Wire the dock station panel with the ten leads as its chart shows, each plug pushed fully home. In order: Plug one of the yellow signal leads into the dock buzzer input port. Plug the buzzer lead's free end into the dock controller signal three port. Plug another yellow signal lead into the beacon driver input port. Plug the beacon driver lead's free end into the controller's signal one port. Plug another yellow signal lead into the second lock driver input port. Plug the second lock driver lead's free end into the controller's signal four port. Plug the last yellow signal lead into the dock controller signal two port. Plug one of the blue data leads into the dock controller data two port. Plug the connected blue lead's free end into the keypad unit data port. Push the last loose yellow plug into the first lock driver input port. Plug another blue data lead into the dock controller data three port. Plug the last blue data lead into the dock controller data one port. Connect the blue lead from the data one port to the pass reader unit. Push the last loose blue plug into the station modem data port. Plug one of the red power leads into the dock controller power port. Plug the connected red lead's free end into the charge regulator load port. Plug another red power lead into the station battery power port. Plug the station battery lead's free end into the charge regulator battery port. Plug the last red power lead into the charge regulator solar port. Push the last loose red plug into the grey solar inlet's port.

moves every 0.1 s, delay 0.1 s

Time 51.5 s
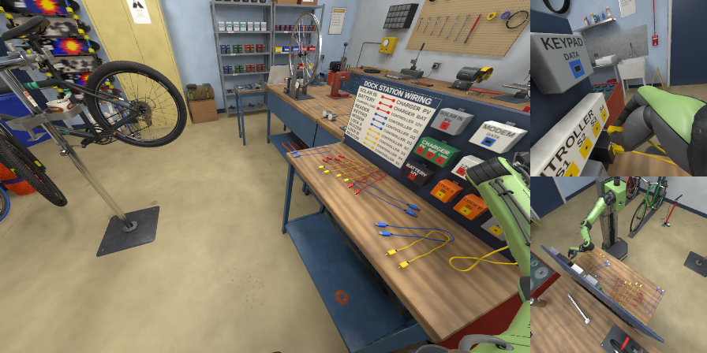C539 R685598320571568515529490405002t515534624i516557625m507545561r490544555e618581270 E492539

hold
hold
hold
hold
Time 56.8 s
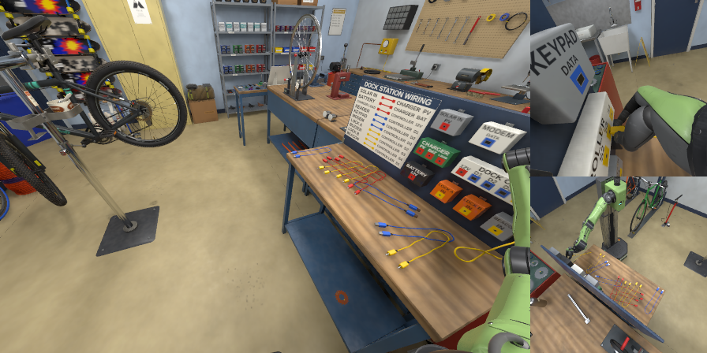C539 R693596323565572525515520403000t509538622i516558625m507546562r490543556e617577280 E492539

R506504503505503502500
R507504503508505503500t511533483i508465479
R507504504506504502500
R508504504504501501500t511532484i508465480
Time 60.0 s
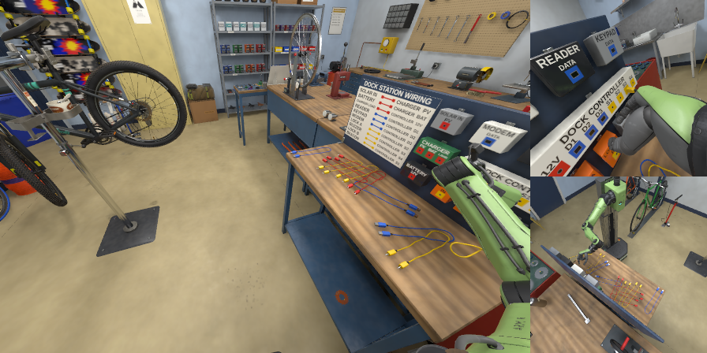C539 R668598350560555558568503426016t515525624i515569625m506543574r490540566e616587271 E492539

R461530522498478498500
R458528520498478498500
R455519517498477498500
R454510515497477497500
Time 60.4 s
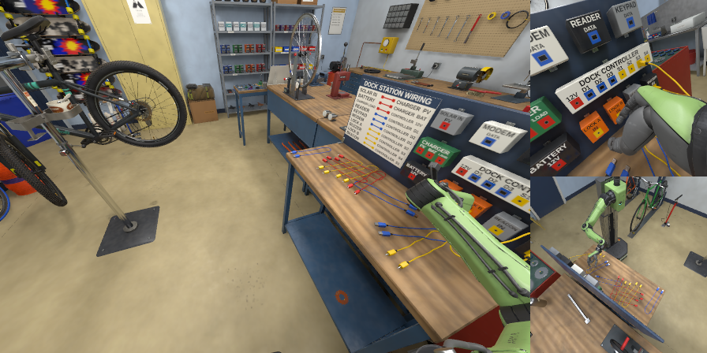C539 R650610359540555573588498453017t515525624i515569625m506543574r490540566e615593265 E492539

R463499512497481496500
R477491508498487496500
R489493505499494497500
R496498502
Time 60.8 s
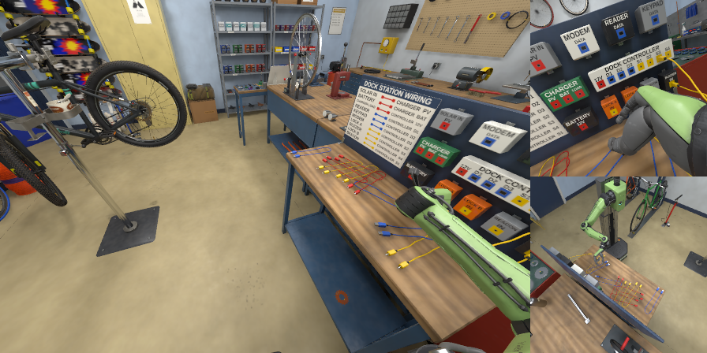C539 R636609363525556579596491475017t515525624i515569625m506543574r490540566e616593261 E492539

hold
R500500500500500500500
B501500501
B507500507
B516500516
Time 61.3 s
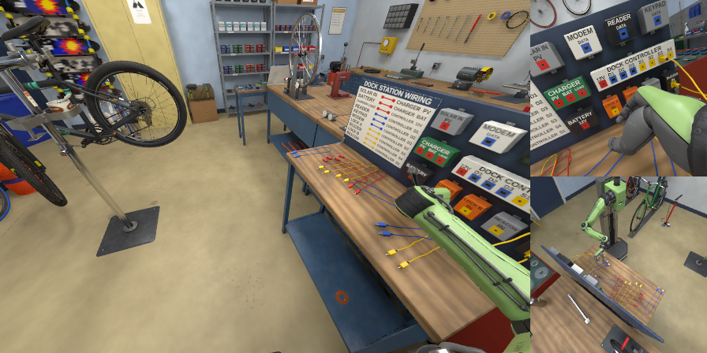C539 R636609364525556579597491476017t515525624i515569625m506543574r490540566e616593261 E492539

B519500519
B512500510
hold
hold
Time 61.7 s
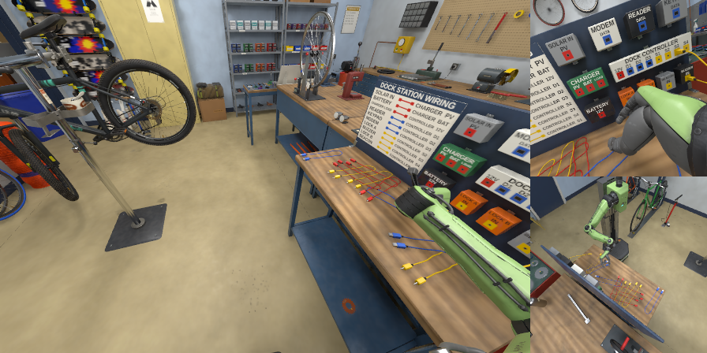C540 R636609363525557579597491476017t515525624i515569625m506543574r490540566e617593258 E492539

hold
hold
hold
hold
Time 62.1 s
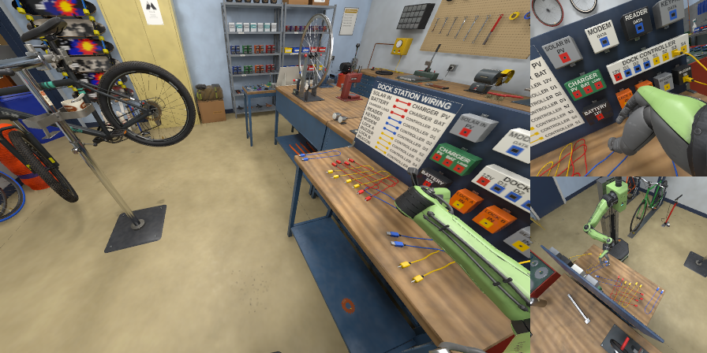C539 R636609364525556579597491476017t515525624i515569625m506543574r490540566e616593261 E492539

hold
hold
R499505501e500505500
R499513501e500513500
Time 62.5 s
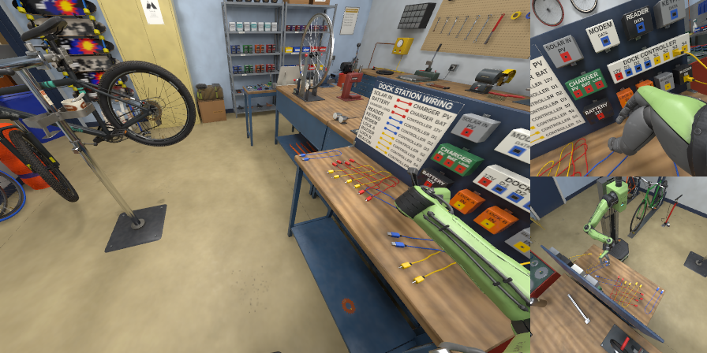C539 R636609364525556579597491476017t515525624i515569625m506543574r490540566e616593261 E492539

R500520500e500519500
R500522500e500521500
R500521500e500522500
R499516500e500518501
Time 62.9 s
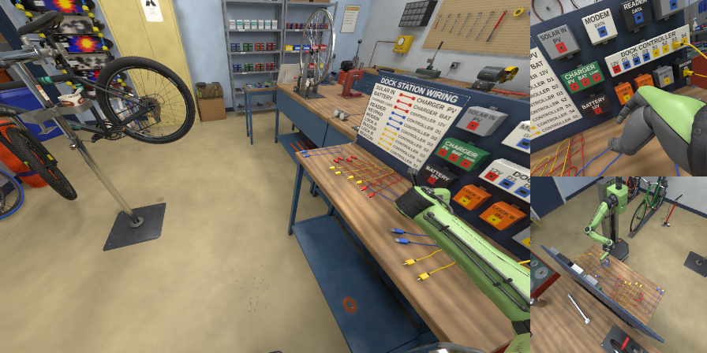C539 R636609364525556579597491476017t515525624i515569625m506543574r490540566e616593261 E492539

R499507501
R500501500
hold
hold
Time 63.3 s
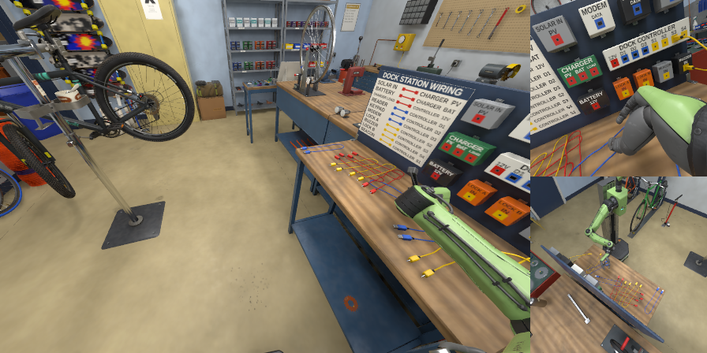C539 R636609364525556579597491476017t515525624i515569625m506543574r490540566e616593261 E492539

hold
R500501501502495498500
R499502502503489495500
R493505505502482495500
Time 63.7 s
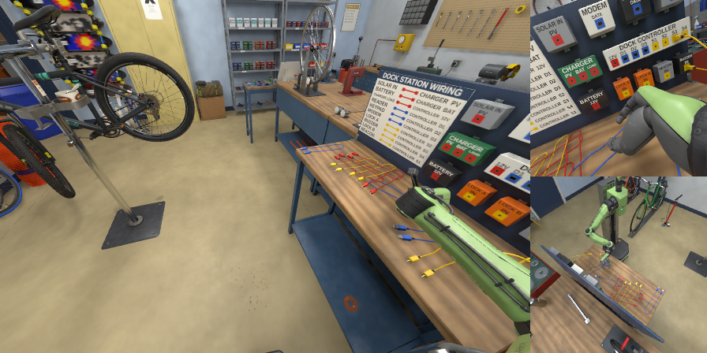C539 R636609364523555580597490478017t515525624i515569625m506543574r490540566e618591259 E492539

R486509508500476497500
R478513511498474499500
R473515512495473500500
R472516511493473500500
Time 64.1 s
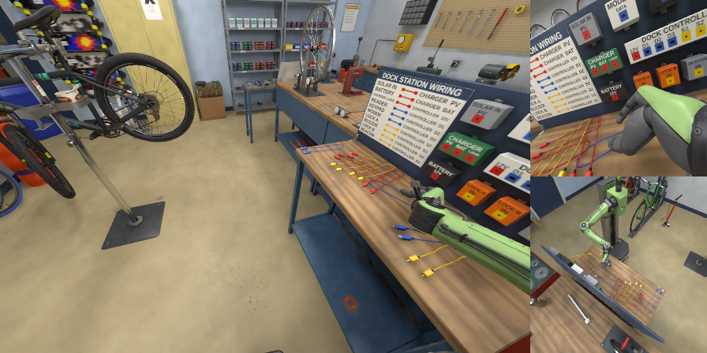C539 R629612367499553585598485511017t515525624i515569625m506543574r490540566e624574256 E492539

R473513510493474500500
R475507509495474499500
R478502508496473497500
R483500504497473496500
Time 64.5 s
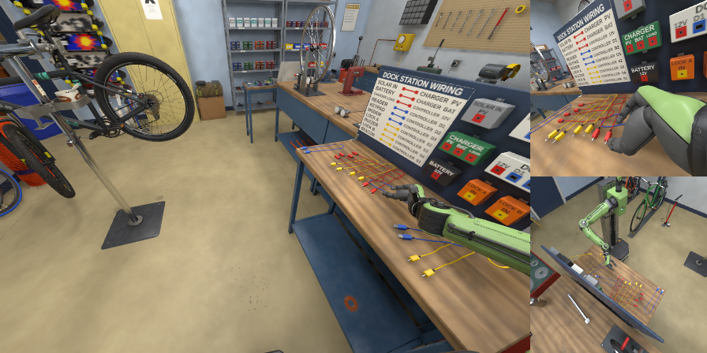C539 R616617371468561572586487549017t515525624i515569625m506543574r490540566e625564258 E492539

R487502500498474496500
R492504495499475496500
R496506489498476497500
R500508483497477498500
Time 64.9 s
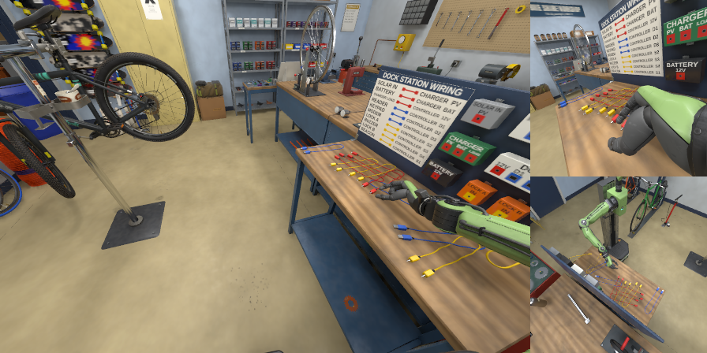C539 R610619371447566553559484579017t515525624i515569625m506543574r490540566e625563259 E492539

R503509478497478498500
R507509473497479499500
R509508469497480500500
R512507465496480501500
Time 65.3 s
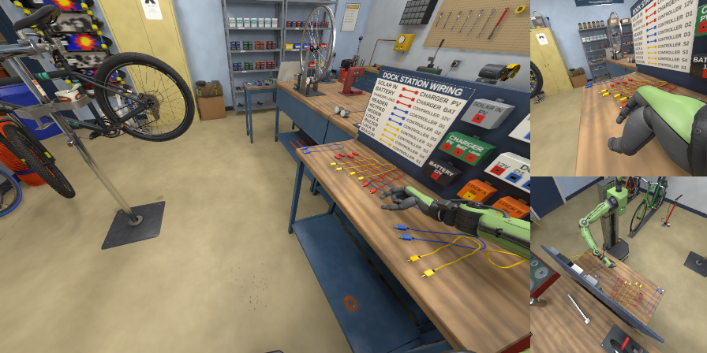C539 R611623361435569530529487595017t515525624i515569625m506543574r490540566e625562259 E492539

R513506461495481501500
R515503458495482502500
R516500454495482502500
R519498451496482502500
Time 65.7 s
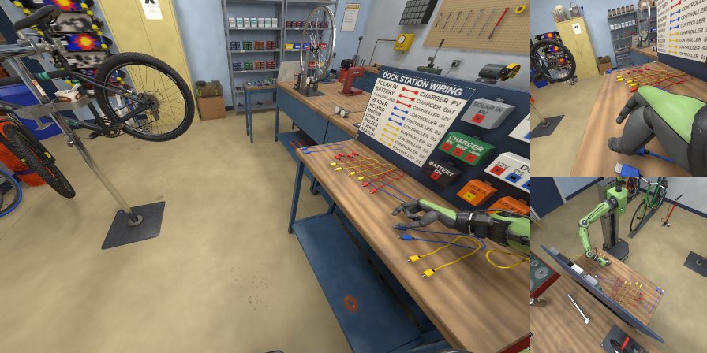C539 R617626343428569506502493600017t515525624i515569625m506543574r490540566e625561259 E492539

R521496449496484502500
R524496448496486501500
R525498451497489499500
R522505466498495496500
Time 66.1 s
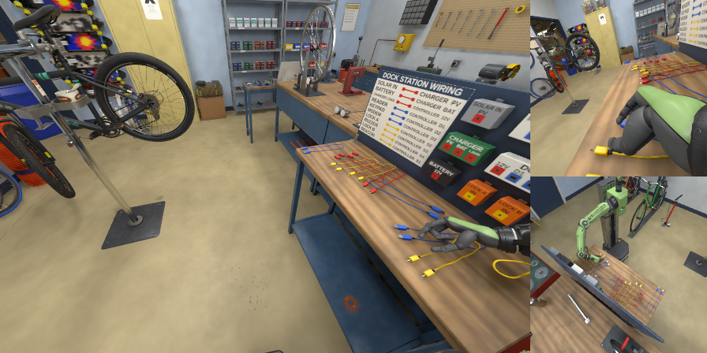C539 R627625321428568485478498598017t515525624i515569625m506543574r490540566e625562259 E492539

R516511482499500494500
R508509493500501496500
hold
R500500500
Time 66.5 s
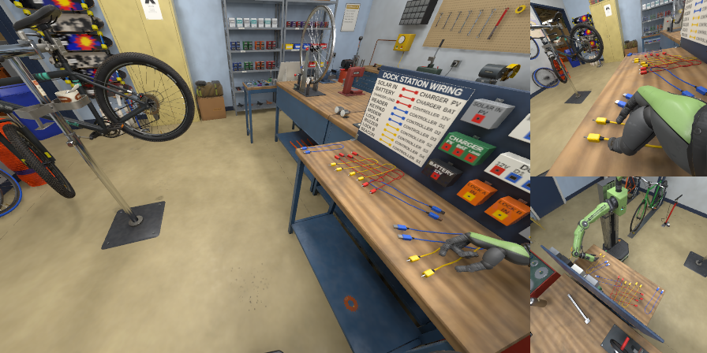C539 R634628311432571482475500597017t515525624i515569625m506543574r490540566e625563258 E492539

hold
hold
hold
hold
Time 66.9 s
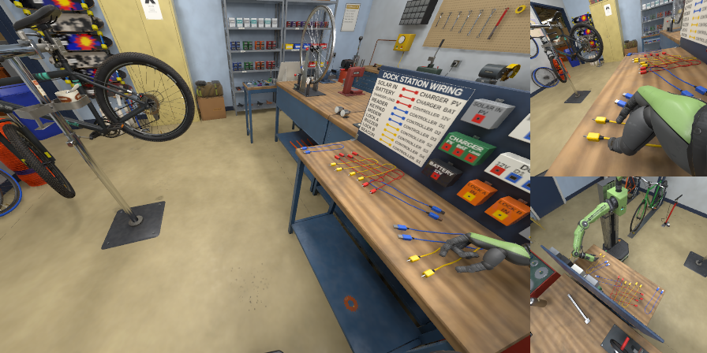C539 R635628311433572482475500597017t515525624i515569625m506543574r490540566e625563258 E492539

hold
hold
hold
hold
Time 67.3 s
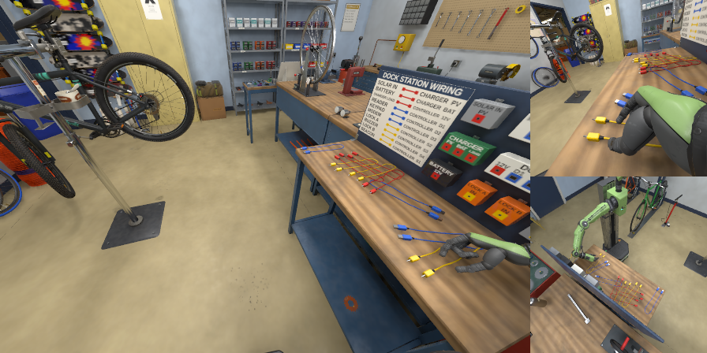C539 R635628311433572482475500597017t515525624i515569625m506543574r490540566e625563258 E492539

hold
R489503497499498503500
R479505494498495506500
R474508493498494507500
